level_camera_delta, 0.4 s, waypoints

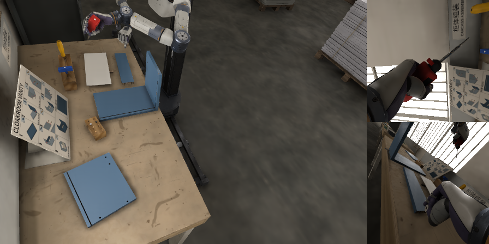R -270 974 1471, -9 88 -46, -18 -47 -86, 0, tips 21 45 81, 17 48 124, 6 44 74, -10 40 66, -22 39 60. L -380 662 1075, -36 39 -85, 91 36 -21, 3, tips 15 -35 122, 20 -60 124, 4 -47 121, -13 -54 122, -28 -58 108. Base. Camera 1888, 13 76 63, 99 -16 0

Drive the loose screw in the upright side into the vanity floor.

R500499501500500500500t500501501i500500500m500500500r500500500l500500500 L500499501500500500497t501475491i500514495m500500500r500500500l501502500 B507551627
